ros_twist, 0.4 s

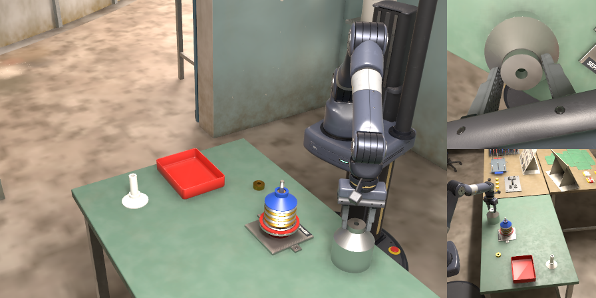R 514 352 118, 0 1 -100, 61 -79 0, 49. Camera 1508 890 990, -60 -61 -52, -72 70 0

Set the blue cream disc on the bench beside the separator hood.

twist: {linear: {x: -0.001, y: 0.000, z: 0.010}, angular: {x: 0.00, y: 0.00, z: 0.00}}
gripper: {position: 0.061}
